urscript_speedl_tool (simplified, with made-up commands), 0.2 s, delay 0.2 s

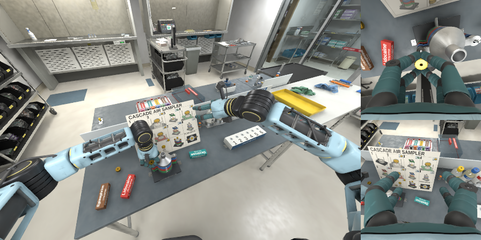R 110 317 418, -42 57 70, 86 0 51, 83, tips 19 -50 131, 19 49 131, -19 49 131, -19 -49 131. L -141 551 296, 0 100 0, 98 0 18, 0, tips 19 6 131, 19 -7 131, -19 -5 131, -19 7 131. Base. Camera 698, 0 68 74, 100 0 0

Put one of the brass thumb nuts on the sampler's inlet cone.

right: speedl(in_tool([0.000, 0.002, 0.000, 0.00, 0.00, 0.00]), a=5)
right: rq_move(67)
right: set_thumb([0.000, 0.000, 0.000])
right: set_index([0.000, 0.000, 0.000])
right: set_middle([0.000, 0.000, 0.000])
right: set_ring([0.000, 0.000, 0.000])
left: speedl(in_tool([-0.001, 0.001, 0.017, 0.00, 0.00, 0.00]), a=5)
left: rq_move(255)
left: set_thumb([0.004, 0.009, 0.006])
left: set_index([0.000, -0.009, 0.005])
left: set_middle([0.000, -0.010, 0.010])
left: set_ring([0.000, 0.010, 0.010])
set_base([0.000, 0.000, 0.00])
